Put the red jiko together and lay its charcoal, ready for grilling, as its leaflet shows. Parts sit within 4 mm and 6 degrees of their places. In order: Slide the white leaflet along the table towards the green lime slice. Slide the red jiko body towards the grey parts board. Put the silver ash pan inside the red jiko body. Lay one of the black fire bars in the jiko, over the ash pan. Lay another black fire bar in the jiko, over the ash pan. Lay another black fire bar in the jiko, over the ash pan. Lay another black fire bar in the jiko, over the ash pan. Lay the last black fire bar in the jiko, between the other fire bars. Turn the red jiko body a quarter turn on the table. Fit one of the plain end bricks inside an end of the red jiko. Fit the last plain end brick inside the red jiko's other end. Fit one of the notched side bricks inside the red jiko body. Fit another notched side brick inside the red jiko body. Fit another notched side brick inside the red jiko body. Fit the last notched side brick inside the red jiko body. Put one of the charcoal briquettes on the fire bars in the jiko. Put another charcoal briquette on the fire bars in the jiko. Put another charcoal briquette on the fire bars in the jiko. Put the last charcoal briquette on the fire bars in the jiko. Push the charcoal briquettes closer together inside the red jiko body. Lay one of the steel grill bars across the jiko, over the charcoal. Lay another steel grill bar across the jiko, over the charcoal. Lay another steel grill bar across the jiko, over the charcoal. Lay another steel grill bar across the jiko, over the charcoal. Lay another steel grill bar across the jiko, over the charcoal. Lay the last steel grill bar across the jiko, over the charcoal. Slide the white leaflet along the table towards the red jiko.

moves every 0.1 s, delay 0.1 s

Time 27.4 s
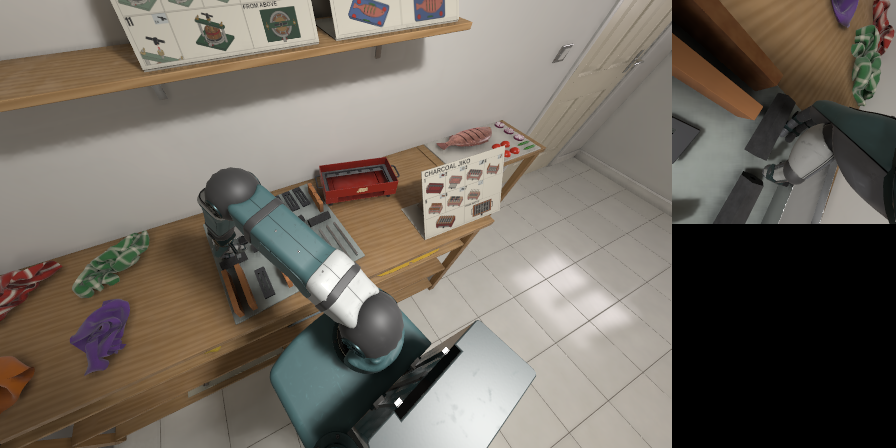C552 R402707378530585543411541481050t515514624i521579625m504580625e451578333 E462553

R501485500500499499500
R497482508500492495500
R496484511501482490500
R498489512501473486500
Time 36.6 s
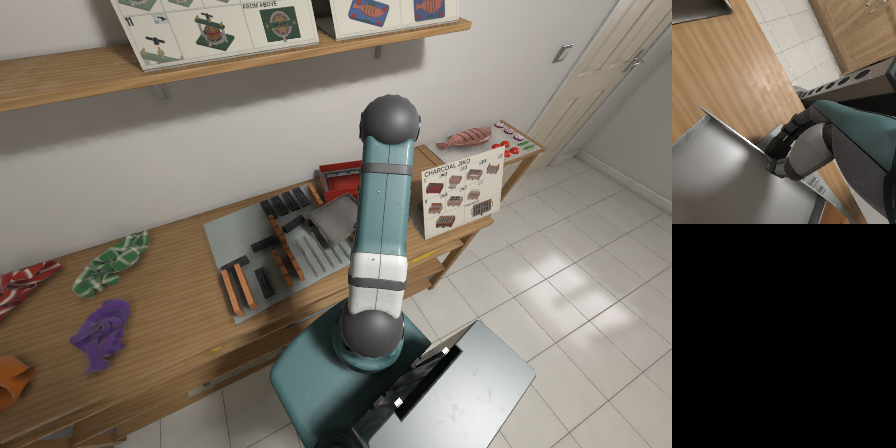C552 R523693391463585538547553429033t515523624i521570625m505571625e521554349 E462553

R536520531490535495500
R526524527493524496500
R514527515496513497500
R505518504
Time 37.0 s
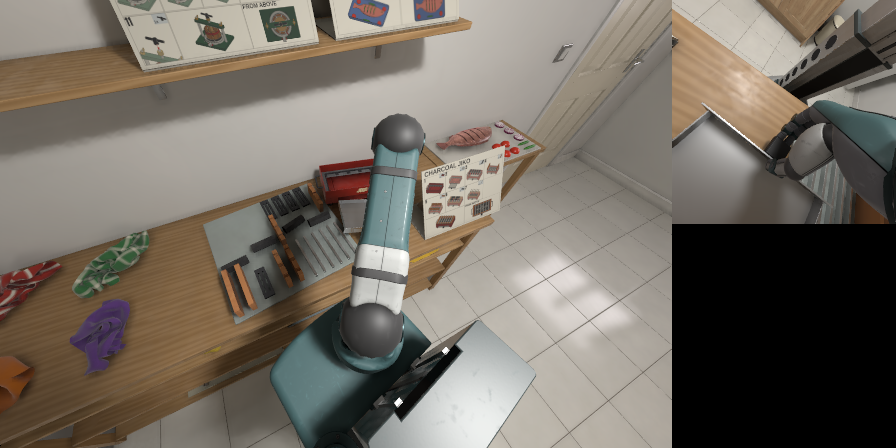C552 R537702399486591538511540409032t516523624i521570625m505570625e528568357 E462553

hold
R501499500
hold
R500499500502500499500
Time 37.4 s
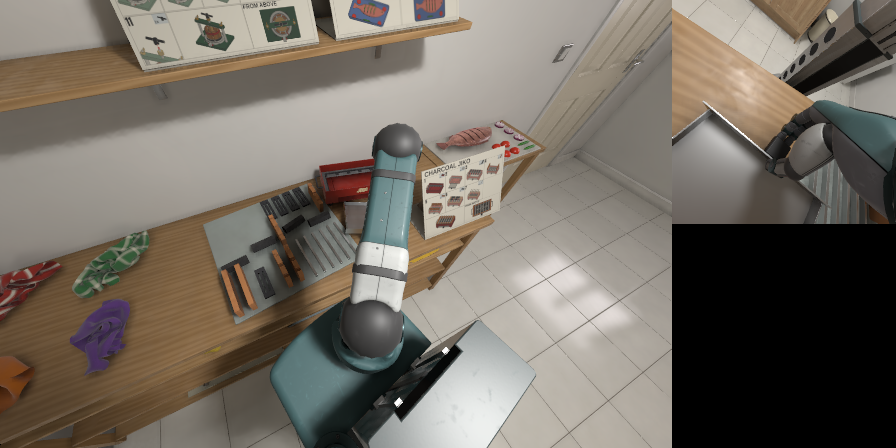C552 R539707401488592537507538408032t516523624i521570625m505570625e529573360 E462553

R495498501502502499500
R490496502502504498500
R487496503502504498500
R487496503502504498500
